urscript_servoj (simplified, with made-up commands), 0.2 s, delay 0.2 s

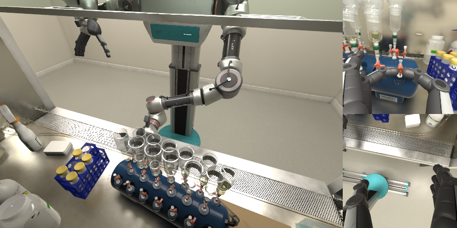R joints -18 78 32 143 -99 89 -59, 348 -349 341, 36 8 -93, 27 -96 2, 126, tips 0 -75 145, 23 74 147, 0 74 147, -23 74 147. L joints 48 13 -92 81 136 80 15, 678 48 118, 100 6 1, 6 -100 -2, 4, tips 0 13 130, 23 -78 145, 0 -9 131, -23 -78 145. Torso joints 801. Base. Camera 949 293 592, -72 -27 -63, -35 94 0
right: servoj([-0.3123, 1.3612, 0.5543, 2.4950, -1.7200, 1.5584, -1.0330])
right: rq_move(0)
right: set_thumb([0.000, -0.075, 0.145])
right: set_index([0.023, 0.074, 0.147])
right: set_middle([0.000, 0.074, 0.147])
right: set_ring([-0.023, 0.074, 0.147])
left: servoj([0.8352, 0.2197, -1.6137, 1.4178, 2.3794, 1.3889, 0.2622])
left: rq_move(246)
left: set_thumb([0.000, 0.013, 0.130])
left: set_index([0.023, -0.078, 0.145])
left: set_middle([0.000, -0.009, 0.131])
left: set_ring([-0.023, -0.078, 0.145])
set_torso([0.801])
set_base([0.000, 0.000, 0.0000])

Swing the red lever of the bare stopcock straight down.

right: servoj([-0.3117, 1.3631, 0.5533, 2.4960, -1.7197, 1.5573, -1.0308])
left: servoj([0.8389, 0.2481, -1.6240, 1.4627, 2.3800, 1.3734, 0.2554])
left: rq_move(231)
left: set_thumb([0.000, 0.017, 0.129])
left: set_middle([0.000, -0.012, 0.131])
set_base([0.000, 0.000, -0.0001])
